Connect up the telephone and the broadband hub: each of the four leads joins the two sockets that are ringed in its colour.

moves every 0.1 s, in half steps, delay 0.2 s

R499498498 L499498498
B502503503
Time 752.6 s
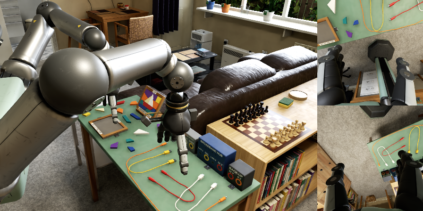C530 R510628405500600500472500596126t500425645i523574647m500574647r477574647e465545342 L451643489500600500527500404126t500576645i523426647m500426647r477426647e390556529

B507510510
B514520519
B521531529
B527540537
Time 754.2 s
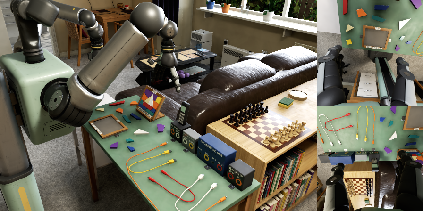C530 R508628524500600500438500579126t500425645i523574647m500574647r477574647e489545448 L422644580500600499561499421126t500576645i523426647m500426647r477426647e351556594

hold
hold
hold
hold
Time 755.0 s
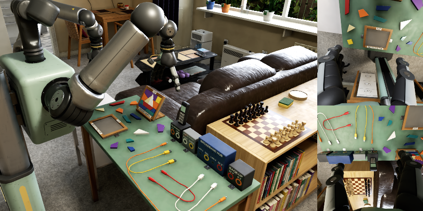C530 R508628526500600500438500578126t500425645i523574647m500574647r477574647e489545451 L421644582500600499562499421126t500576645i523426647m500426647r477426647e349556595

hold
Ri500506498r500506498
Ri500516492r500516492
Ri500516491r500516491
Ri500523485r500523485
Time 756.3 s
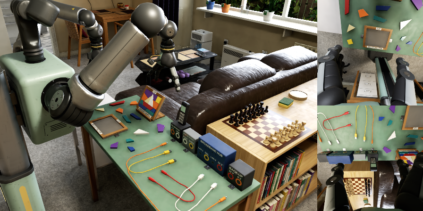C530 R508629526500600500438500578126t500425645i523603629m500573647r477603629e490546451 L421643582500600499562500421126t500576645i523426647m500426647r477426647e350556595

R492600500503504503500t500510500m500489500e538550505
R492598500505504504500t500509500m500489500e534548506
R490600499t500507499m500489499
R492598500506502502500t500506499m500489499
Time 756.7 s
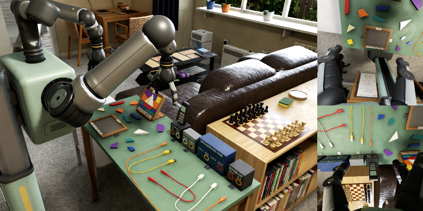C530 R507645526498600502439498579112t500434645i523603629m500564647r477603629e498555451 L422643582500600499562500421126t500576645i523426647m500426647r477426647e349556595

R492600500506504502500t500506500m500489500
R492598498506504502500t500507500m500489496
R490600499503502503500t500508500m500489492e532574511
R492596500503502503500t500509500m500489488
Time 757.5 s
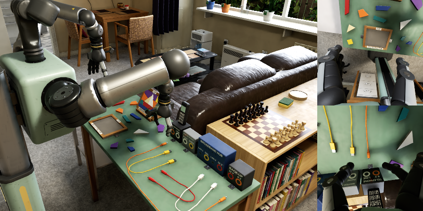C530 R503692527494599508444490582065t500451645i523603629m500534635r477603629e511583456 L422643582500600499562500421126t500576645i523426647m500426647r477426647e349556595

R496524499t500509487m500494499
R498508499502500501500t500510490m500494499
Rt500509495m500495500
Rt500507499m500496500
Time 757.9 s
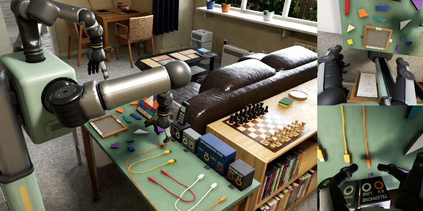C530 R502704527493599510445488583042t500464634i523603629m500523631r477603629e513591458 L421643582500600499562500421126t500576645i523426647m500426647r477426647e349556595

Rt500506500
Rt500507501
hold
Rt500505500
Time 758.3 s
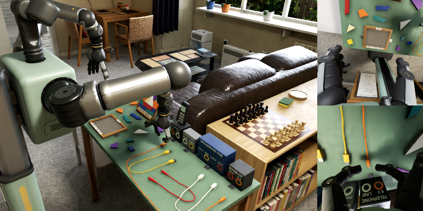C530 R502704528493599510445488583029t500472629i523603629m500519631r477603629e513591457 L421643582500600499562500421126t500576645i523426647m500426647r477426647e349556595

Rt500500499m500499500
Rt500502498i500498502m500495497r500498502
Rt500501500i500499500m500501500r500499500
Rt500501500m500499500
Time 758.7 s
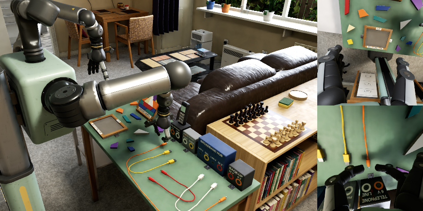C530 R502704528493599510445488583023t500478629i523603629m500518631r477603629e513591457 L421643582500600499562500421126t500576645i523426647m500426647r477426647e349556595

R499498498t500502501i500500499m500503502r500500499
Ri500504496m500501501r500504496
R499498498i500504496r500504496
hold
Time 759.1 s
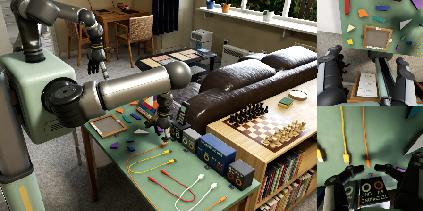C530 R502704528493599510445488583021t500478629i523599632m500517630r477599632e513591457 L421643582500600499562500421126t500576645i523426647m500426647r477426647e350556595

hold
R499518498
R499538496
R499546496i500504496r500504496e505544506
R499542498e502544507
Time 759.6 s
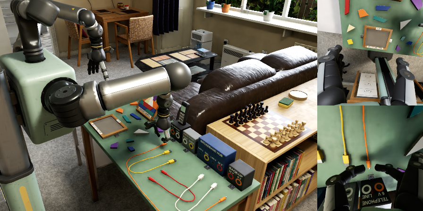C530 R502707527493599510445488583020t500480629i523598633m500518631r477598633e513592458 L421643582500600499562500421126t500576645i523426647m500426647r477426647e350556595

R499534498
R498524499
R500512500i500504496r500504496
hold
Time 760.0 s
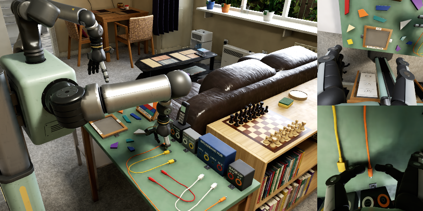C530 R502716527493599510445488583020t500480629i523598633m500518631r477598633e513600459 L421643582500600499562500421126t500576645i523426647m500426647r477426647e349556595

hold
Rt500502500i500505496m500498500r500505496
R499498498t500505500m500495500
Rm500495500
Rt500505500m500495500
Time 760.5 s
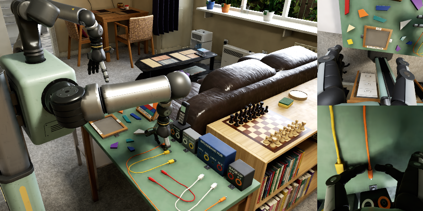C530 R502717527493599510445488583019t500481629i523599633m500517631r477599633e513601459 L421643582500600499562500421126t500576645i523426647m500426647r477426647e349556595

Rm500495500
Rt500503500m500495500
Rt500504500m500495500
Rt500504500m500495500
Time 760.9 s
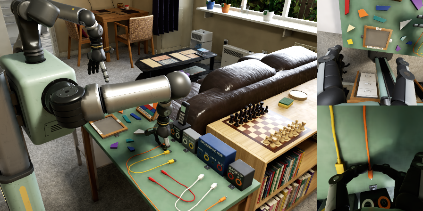C530 R502717527493599510445488583008t500485629i523602630m500511631r477602630e513601459 L421643582500600499562500421126t500576645i523426647m500426647r477426647e349556595

Rt500504500m500495500
Rt500505499m500499499
Rt500502497i500500499m500495496r500500499
Rt500502497i500498501m500494496r500498501
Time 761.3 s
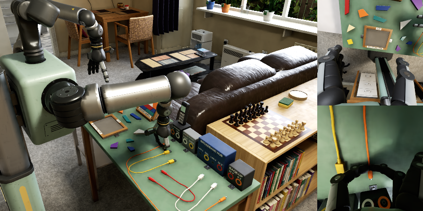C530 R502717527493599510445488583001t500488630i523602630m500507631r477602630e513601459 L421643582500600499562500421126t500576645i523426647m500426647r477426647e349556595

Rt500503498i500497502m500492496r500497502
Rt500504498i500498501m500492496r500498501
Ri500499500m500492496r500499500
Rt500505497i500501499m500491495r500501499
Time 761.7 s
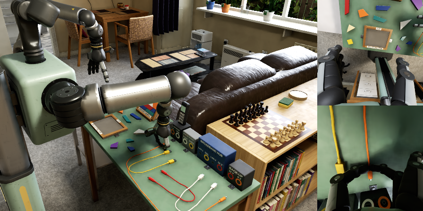C530 R502717527493599510445488583000t500489629i523596635m500507631r477596635e513601459 L421643582500600499562500421126t500576645i523426647m500426647r477426647e349556595

Rt500506496i500501499m500490494r500501499
R499496498
R499488498t500507496i500501499m500489493r500501499
R501478498
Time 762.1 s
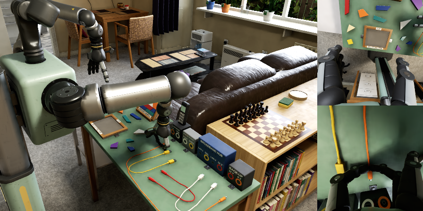C530 R502717527493599510445488583000t500489629i523591638m500506631r477591638e513601459 L421643582500600499562500421126t500576645i523426647m500426647r477426647e349556595

R499462502t500508496i500501499m500487492r500501499
R500454506498498499500
R503464520489496501500t500509495i500502499m500486491r500502499
R505480533478496504500
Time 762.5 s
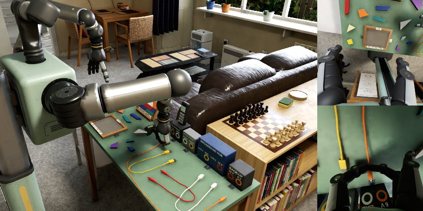C530 R502712527493599510445488583000t500489629i523589640m500506631r477589640e514598458 L421643582500600499562500421126t500576645i523426647m500426647r477426647e349556595

R508492538476498504500t500510494i500502499m500485490r500502499
R511498534482498503500
R518502526491500502500
R520502518
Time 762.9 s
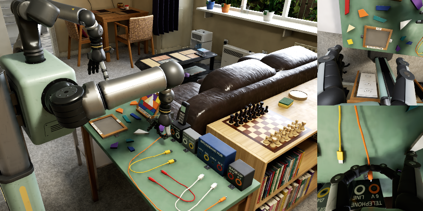C530 R504708534491599496443498582000t500489629i523589640m500507631r477589640e508596471 L421643582500600499562500421126t500576645i523426647m500426647r477426647e349556595

R514502508
R506500502
hold
hold
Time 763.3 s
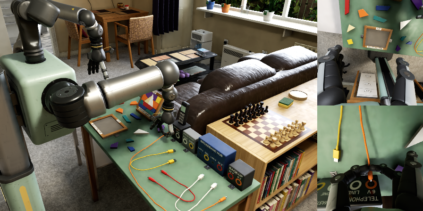C530 R507708538490599493443500582000t500489629i523589640m500507631r477589640e505598478 L421643582500600499562500421126t500576645i523426647m500426647r477426647e349556595

hold
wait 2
R506500500497500503500
R509500505494502507500
R509500507
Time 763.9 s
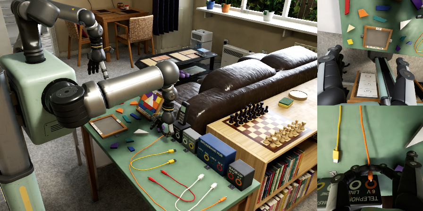C530 R507708538490599494443500582000t500489629i523589640m500507631r477589640e505598478 L421643582500600499562500421126t500576645i523426647m500426647r477426647e349556595

R505498504e495518509
R504498499500500500500e498514506
R506500500
R506498502503498497500
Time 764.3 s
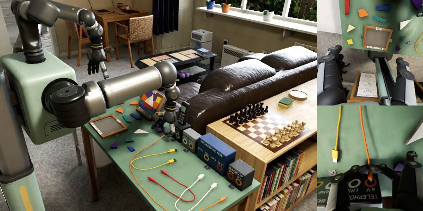C530 R509708540487599491444500583000t500489629i523589640m500507631r477589640e503601481 L421643582500600499562500421126t500576645i523426647m500426647r477426647e349556595

R506498502507496491500
R506496502507496490500
R508496502507496490500
R509494505509496490500
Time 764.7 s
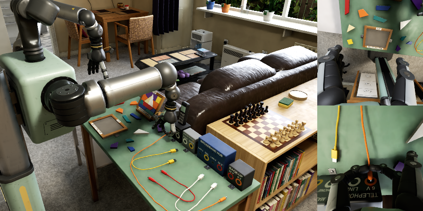C530 R510709540490599493443500582000t500489629i523589640m500507631r477589640e503601480 L421643582500600499562500421126t500576645i523426647m500426647r477426647e350555595

R509494505509498490500
hold
hold
hold
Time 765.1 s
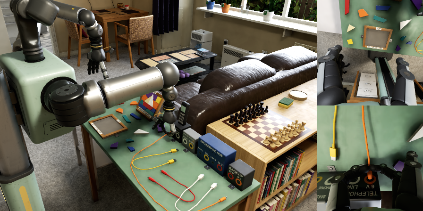C530 R511709540497600497441500580000t500489630i523589640m500507631r477589640e505599477 L421643581500600499562500421126t500576645i523426647m500426647r477426647e350555595

hold
hold
R511492505
R512490508
R514490510
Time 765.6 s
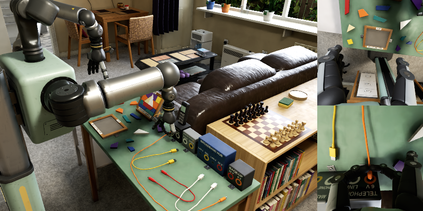C530 R511709540497600498441500580000t500489630i523589640m500507631r477589640e505599477 L421643582500600499562500421126t500576645i523426647m500426647r477426647e350555595

R514490508
R516492509
R518492511
hold
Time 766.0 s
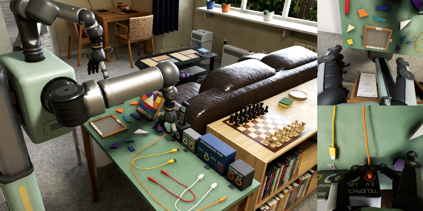C530 R511708541497600497441500580000t500489630i523589640m500507632r477589640e505599478 L421643581500600499562500421126t500576645i523426647m500426647r477426647e350555595

hold
R518490511
hold
hold
R512492508
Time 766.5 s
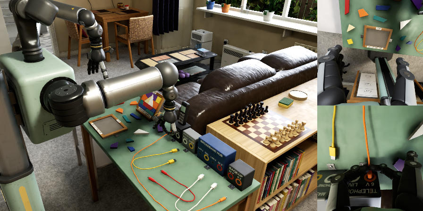C530 R512708541497600497441500580000t500489630i523589640m500507632r477589640e504600478 L421643581500600499562500421126t500576645i523426647m500426647r477426647e350555595

R506494502
R501496498
R497498495
R495498494
hold
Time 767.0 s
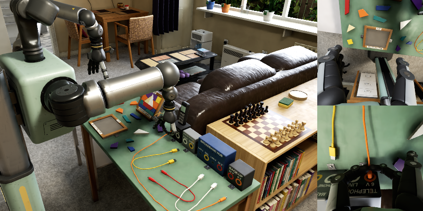C530 R512708541497600498441500581000t500489630i523589640m500507632r477589640e505599477 L421643582500600499562500421126t500576645i523426647m500426647r477426647e350555595

hold
Rt500505497m500491495
Rt500499500m500499500
Rm500501500
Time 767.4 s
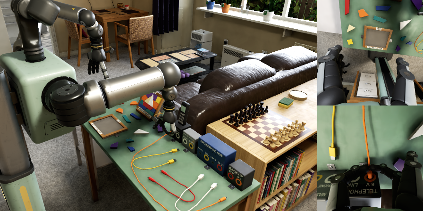C530 R511708541498600498441500581000t500489630i523589640m500507632r477589640e506599477 L422643582500600499562500421126t500576645i523426647m500426647r477426647e350555595

Rt500499500
Rt500499500m500502500
Rt500498500m500502500
Rt500495500i500503498m500506500r500503498
Rt500493499i500507495m500508499r500507495
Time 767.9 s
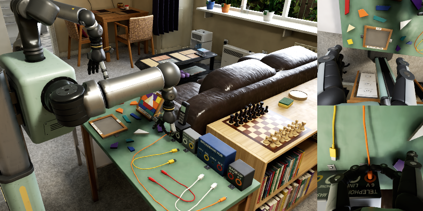C530 R511708541498600498441500581002t500488630i523589640m500508632r477589640e506599476 L421643582500600499562500421126t500576645i523426647m500426647r477426647e349555595

Rt500495499
Rt500498499i500505496m500504499r500505496
Ri500505496r500505496
hold
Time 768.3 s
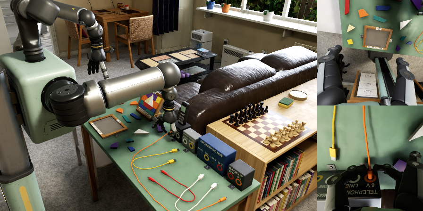C530 R511708541498600498441500581015t500482629i523595636m500515631r477595636e506599476 L421643582500600499562500421126t500576645i523426647m500426647r477426647e350555595

hold
Ri500504496r500504496
Ri500504496r500504496
hold
hold
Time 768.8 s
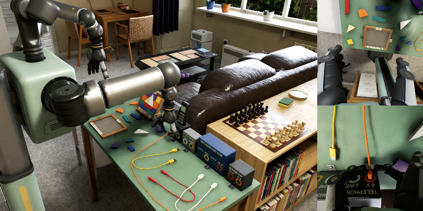C530 R511708541498600498441500581016t500483629i523598633m500516631r477598633e506599476 L421643582500600499562500421126t500576645i523426647m500426647r477426647e350555595

R490480485
R486466469t500498500m500502500
R504472441502500501500t500497500m500503500
R529488415504502501500e530480423
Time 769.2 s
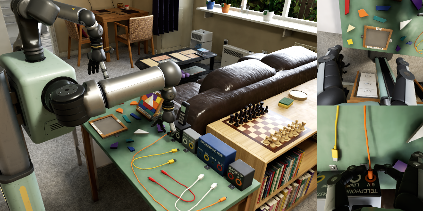C530 R510706539498600498441500580016t500483629i523598633m500516631r477598633e506598475 L421643582500600499562499421126t500576645i523426647m500426647r477426647e350555595

R545496403503504503500e532488409
R550498400503504503500e527492406
R550500400504504501500
R545502403502504501500e518508401
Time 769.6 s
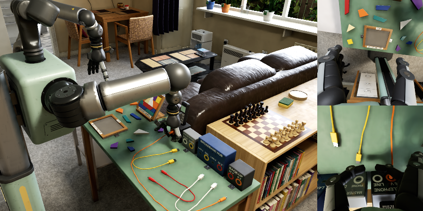C530 R516703521497600501442498582021t500480629i523598633m500519631r477598633e513593459 L421643582500600499562500421126t500576645i523426647m500426647r477426647e349556595

R547500403502504501500e514518402
R547500401501502502500
R547500401504502501500e500516406
R547500403504504501500e495520409
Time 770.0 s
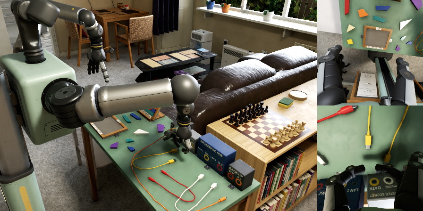C530 R527704500496600503445495583021t500480629i523598633m500519631r477598633e517594437 L421643581500600499562500421126t500576645i523426647m500426647r477426647e349556595

R547502401502504501500e491520416
R546500405502504501500
R547500403504504501500e482520426
R547498403
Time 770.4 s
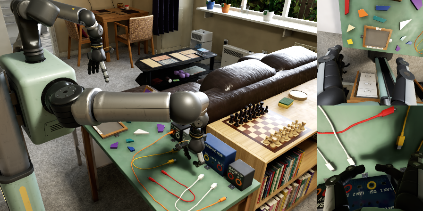C530 R538704479495600506446493584021t500480629i523598633m500519631r477598633e516598416 L422643581500600499562500421126t500576645i523426647m500426647r477426647e349556595

R547500401502504501500
R546498405504504501500
R545500403502504501500
R543500408502504501500
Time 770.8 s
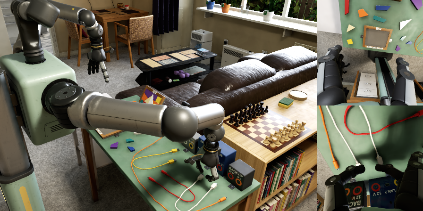C530 R549704458495599509449490585021t500480629i523598633m500519631r477598633e511601400 L422643581500600499562500421126t500576645i523426647m500426647r477426647e349556595

R536500427
R526500447502502501500
R512498472
hold
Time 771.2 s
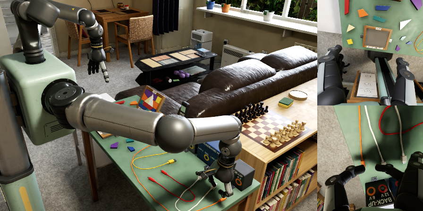C530 R558705440494599511451488586021t500480629i523598633m500519631r477598633e507603391 L422643581500600499562500421126t500576645i523426647m500426647r477426647e349556595

R498496501
hold
hold
hold
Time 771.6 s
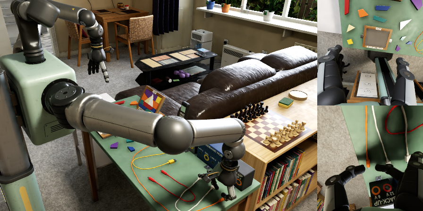C530 R559705437494599511451487586021t500480629i523598633m500519631r477598633e507604390 L422643581500600499562500421126t500576645i523426647m500426647r477426647e349556595

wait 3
R497496503
hold
hold
R496498499
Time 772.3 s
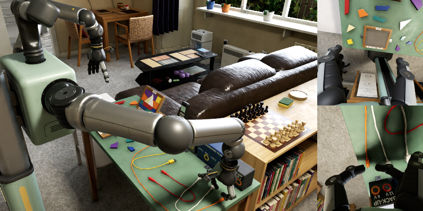C530 R559704438494599511451487586021t500480629i523598633m500519631r477598633e507603390 L422643581500600499562500421126t500576645i523426647m500426647r477426647e349556595

hold
R498502499
R499516498
R499534496
R501542498
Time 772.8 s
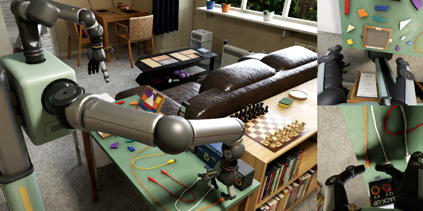C530 R559705438494599511451487586021t500480629i523598633m500519631r477598633e507604390 L422643581500600499562500421126t500576645i523426647m500426647r477426647e349556595

R501540498
R498532499
R496522499
R498510499
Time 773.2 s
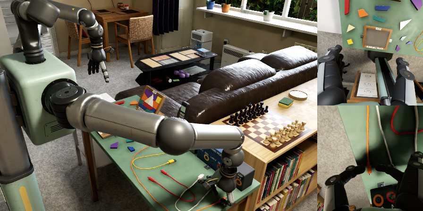C530 R559713437494599511451487586021t500480629i523598633m500519631r477598633e508606393 L422643581500600499562500421126t500576645i523426647m500426647r477426647e349556595

hold
hold
R498496501t500503500i500505496m500498500r500505496
Rt500506500m500495500
Rt500506500m500495500
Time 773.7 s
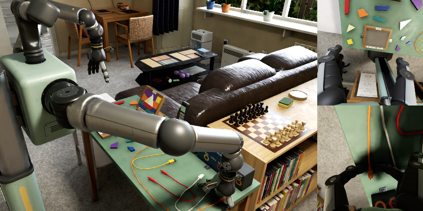C530 R559717437494599511451487586021t500480629i523598633m500519631r477598633e509608394 L422643581500600499562500421126t500576645i523426647m500426647r477426647e349556595

Rm500495500
Rt500503500m500495500
Rt500503500m500495500
Rt500503500m500495500
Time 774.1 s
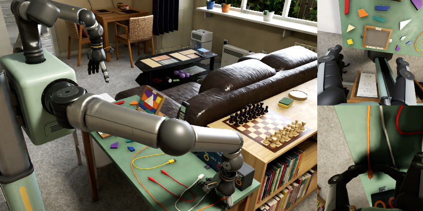C530 R559717437494599511451487586012t500485629i523601630m500514631r477601630e509608394 L422643581500600499562500421126t500576645i523426647m500426647r477426647e349556595

Rt500504500m500495500
Rt500504500m500495500
Rt500504500m500495500
Rt500501498m500497498
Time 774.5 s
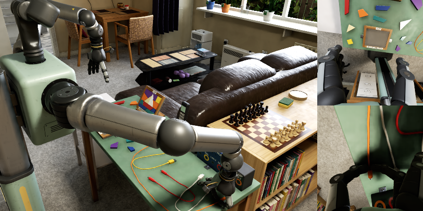C530 R559717437494599511451487586003t500488629i523602630m500509631r477602630e509608394 L422643581500600499562500421126t500576645i523426647m500426647r477426647e349556595

Rt500503497i500499501m500493495r500499501
Ri500497503m500492494r500497503
Rt500506497i500495504m500491495r500495504
Rt500507496i500495504m500490494r500495504
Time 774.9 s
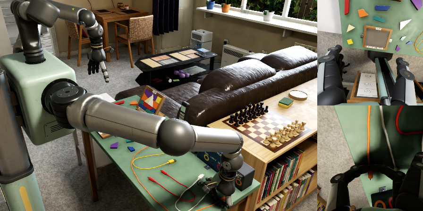C530 R559717437494599511451487586001t500489630i523601630m500507631r477601630e509608394 L422643581500600499562500421126t500576645i523426647m500426647r477426647e349556595

Ri500495504r500495504
Rt500507496i500494504m500489493r500494504
R498496499t500508495i500494504m500488492r500494504
R498488499
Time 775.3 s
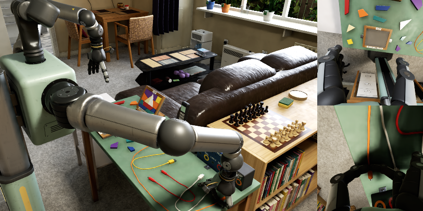C530 R559717437494599511451487586000t500489629i523596635m500507631r477596635e509608394 L422643581500600499562500421126t500576645i523426647m500426647r477426647e349556595

R498474501t500508495i500494504m500486491r500494504
R501458504498500499500t500509495i500493504r500493504
R508450509496498499500t500509494m500485490
R519462520487492502500i500495503r500495503
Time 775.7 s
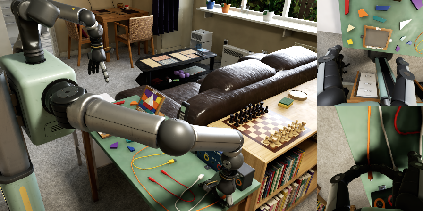C530 R559714437494599511451487586000t500489629i523590639m500507631r477590639e508607393 L422643581500600499562500421126t500576645i523426647m500426647r477426647e349556595

R530482532477486506500i500495502r500495502
R533496537477486506500
R530500532482490503500
R528500525i500497501r500497501
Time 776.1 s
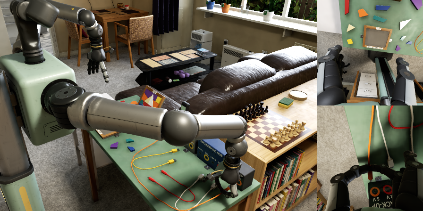C530 R562707440493600504448492585000t500489629i523584643m500507631r477584643e513604403 L421643581500600500562500421126t500576645i523426647m500426647r477426647e349556595

R524500519496498499500
R514502510
R505500504
hold
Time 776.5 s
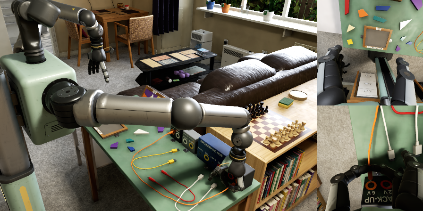C530 R570708447490599493443500582000t500489629i523579644m500507631r477579644e517605420 L422643581500600499562500421126t500576645i523426647m500426647r477426647e349556595

hold
hold
hold
R498498501
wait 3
